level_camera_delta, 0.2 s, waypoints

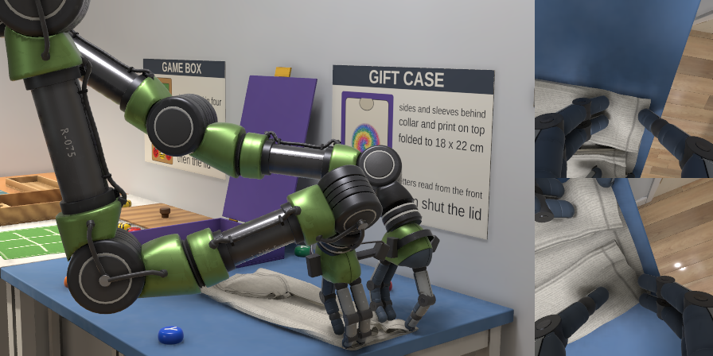R 122 433 1241, 15 99 8, 38 2 -93, 32, tips 0 -25 145, 12 24 147, -12 24 146. L 213 433 1310, -8 100 -2, 66 4 -75, 31, tips 0 24 145, 12 -24 147, -12 -24 147. Base. Camera 454, 0 16 99, 100 0 0

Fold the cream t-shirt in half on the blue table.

R500501500499501500501t500500500i500500500m500500500 L500502499500500500501t500501500m500501500 B500500500
